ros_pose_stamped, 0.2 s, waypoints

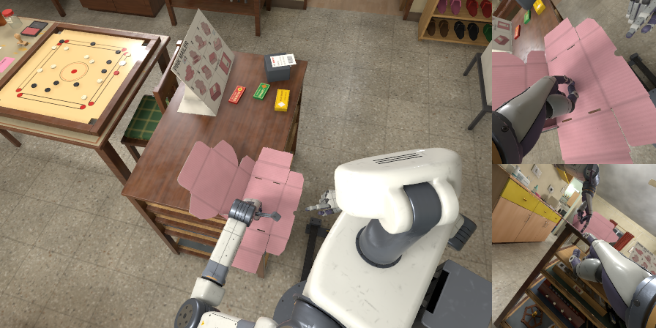R 237 -288 747, 44 41 -80, 58 54 61, 0, tips 33 78 94, 27 143 97, 5 40 64, -10 38 59, -22 37 55. L 407 -78 844, -10 17 -98, -45 87 20, 0, tips 33 -78 94, 29 -111 121, 5 -40 64, -10 -37 59, -22 -38 54. Base. Camera 98 271 1965, 36 -40 -84, -81 -59 -7
right_pose: {position: {x: 0.2372, y: -0.2880, z: 0.7474}, orientation: {x: 0.379, y: 0.868, z: 0.293, w: 0.128}}
right_gripper: {position: 0.0000}
right_thumb: {thumb_x: 0.0326, thumb_y: 0.0779, thumb_z: 0.0942}
right_index: {index_x: 0.0269, index_y: 0.1433, index_z: 0.0966}
right_middle: {middle_x: 0.0052, middle_y: 0.0404, middle_z: 0.0640}
right_ring: {ring_x: -0.0097, ring_y: 0.0380, ring_z: 0.0585}
right_little: {little_x: -0.0222, little_y: 0.0374, little_z: 0.0548}
left_pose: {position: {x: 0.4074, y: -0.0782, z: 0.8435}, orientation: {x: 0.233, y: -0.967, z: -0.095, w: 0.028}}
left_gripper: {position: 0.0000}
left_thumb: {thumb_x: 0.0329, thumb_y: -0.0782, thumb_z: 0.0943}
left_index: {index_x: 0.0287, index_y: -0.1112, index_z: 0.1207}
left_middle: {middle_x: 0.0052, middle_y: -0.0401, middle_z: 0.0642}
left_ring: {ring_x: -0.0097, ring_y: -0.0374, ring_z: 0.0585}
left_little: {little_x: -0.0222, little_y: -0.0378, little_z: 0.0543}
base: {forward: 0.0000, left: 0.0000, turn_left: 0.000}

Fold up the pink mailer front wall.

right_pose: {position: {x: 0.2808, y: -0.2557, z: 0.7419}, orientation: {x: 0.382, y: 0.871, z: 0.283, w: 0.123}}
right_thumb: {thumb_x: 0.0318, thumb_y: 0.0779, thumb_z: 0.0951}
right_index: {index_x: 0.0270, index_y: 0.1433, index_z: 0.0965}
right_middle: {middle_x: 0.0052, middle_y: 0.0404, middle_z: 0.0639}
right_ring: {ring_x: -0.0098, ring_y: 0.0381, ring_z: 0.0584}
right_little: {little_x: -0.0219, little_y: 0.0372, little_z: 0.0552}
left_pose: {position: {x: 0.4062, y: -0.0720, z: 0.8357}, orientation: {x: 0.230, y: -0.966, z: -0.116, w: 0.029}}
left_thumb: {thumb_x: 0.0331, thumb_y: -0.0783, thumb_z: 0.0953}
left_index: {index_x: 0.0269, index_y: -0.0941, index_z: 0.1256}
left_middle: {middle_x: 0.0052, middle_y: -0.0407, middle_z: 0.0637}
left_ring: {ring_x: -0.0097, ring_y: -0.0372, ring_z: 0.0591}
left_little: {little_x: -0.0218, little_y: -0.0369, little_z: 0.0551}
base: {forward: -0.0003, left: 0.0005, turn_left: 0.000}
